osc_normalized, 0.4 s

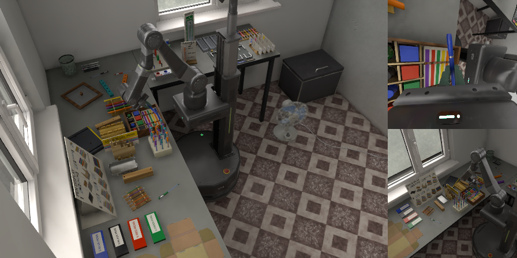R 342 -62 106, -57 -12 -81, -80 -15 58, 10. Base. Camera 735 1463 1514, -28 -63 -72, -90 43 -2

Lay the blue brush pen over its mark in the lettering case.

[-0.146, 0.220, -0.082, -0.007, 0.155, -0.331, 0.86, 0.000, 0.000, 0.000]
